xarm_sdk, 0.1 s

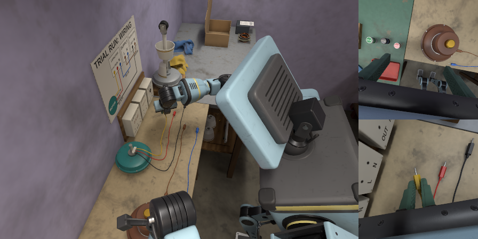R 633 -392 67, 24 -41 -88, -87 -50 0, 13. L 454 295 298, 25 0 -97, -1 -100 0, 110. Base. Camera 346 452 922, 16 -67 -72, -98 -22 -2
right.set_servo_cartesian([632.5, -391.8, 66.9, -179.9, -28.3, -60.0])
right.set_gripper_position(99)
left.set_servo_cartesian([453.5, 295.4, 298.1, -179.7, -14.5, -0.7])
left.set_gripper_position(850)
base.move(0.0, 0.0, 0.0)

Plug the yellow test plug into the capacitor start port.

right.set_servo_cartesian([630.4, -370.6, 76.8, -179.9, -28.2, -51.1])
right.set_gripper_position(0)
left.set_servo_cartesian([453.7, 295.1, 298.1, -179.7, -14.5, -0.7])
